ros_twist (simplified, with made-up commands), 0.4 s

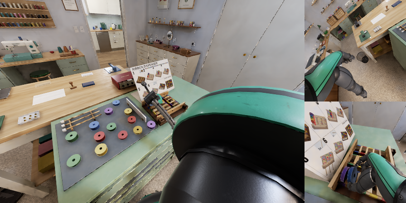R 487 -521 75, 53 -11 -84, -19 -98 0, 33, tips 15 13 125, 15 77 125, 6 45 63, -10 43 56, -22 42 50. L 396 451 455, 0 0 -100, -100 0 0, 96, tips 15 12 123, 21 -106 124, 4 -106 125, -13 -107 122, -28 -104 102. Base. Head -48 37. Camera 102 -64 563, 50 -59 -63, -74 -67 4

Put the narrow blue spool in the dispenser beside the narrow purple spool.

right_twist: {linear: {x: -0.014, y: 0.003, z: -0.021}, angular: {x: -0.07, y: -0.36, z: 0.00}}
right_gripper: {position: 0.018}
right_thumb: {thumb_x: 0.000, thumb_y: 0.000, thumb_z: 0.000}
right_index: {index_x: 0.000, index_y: 0.000, index_z: 0.000}
right_middle: {middle_x: 0.000, middle_y: 0.000, middle_z: 0.000}
right_ring: {ring_x: 0.000, ring_y: 0.000, ring_z: 0.000}
right_little: {little_x: 0.000, little_y: 0.000, little_z: 0.000}
left_twist: {linear: {x: 0.000, y: 0.000, z: 0.000}, angular: {x: 0.00, y: 0.00, z: 0.00}}
left_gripper: {position: 0.096}
left_thumb: {thumb_x: 0.000, thumb_y: 0.000, thumb_z: 0.000}
left_index: {index_x: 0.000, index_y: 0.000, index_z: 0.000}
left_middle: {middle_x: 0.000, middle_y: 0.000, middle_z: 0.000}
left_ring: {ring_x: 0.000, ring_y: 0.000, ring_z: 0.000}
left_little: {little_x: 0.000, little_y: 0.000, little_z: 0.000}
cmd_vel: {linear: {x: 0.000, y: 0.000}, angular: {z: 0.000}}
head: {pan: 0.00, tilt: 0.00}
